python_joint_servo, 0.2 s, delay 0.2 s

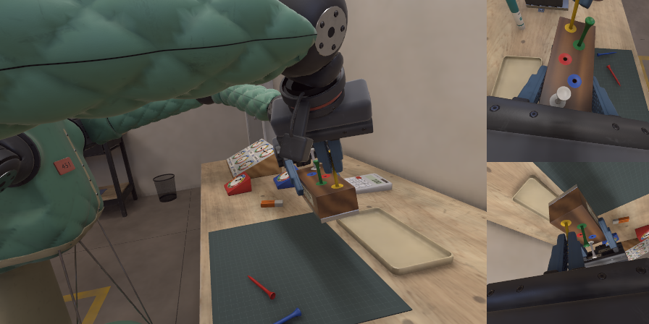R joints -45 104 52 102 -61 63 135, 758 -518 1046, 36 46 -81, -87 48 -12, 4. L joints 103 1 -104 78 135 -28 135, 770 -430 983, -2 -81 -58, -99 11 -12, 60. Torso joints 536. Camera 585 -874 1163, 11 96 -25, 98 -15 -13
right.servo_j([-0.777, 1.812, 0.904, 1.773, -1.063, 1.101, 2.357])
right.gripper.move(0.004)
left.servo_j([1.796, 0.010, -1.820, 1.369, 2.348, -0.494, 2.365])
left.gripper.move(0.060)
torso.move(0.536)

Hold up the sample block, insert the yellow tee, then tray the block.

right.servo_j([-0.785, 1.811, 0.893, 1.775, -1.065, 1.085, 2.351])
right.gripper.move(0.000)
left.servo_j([1.793, 0.013, -1.815, 1.373, 2.348, -0.490, 2.361])
left.gripper.move(0.050)
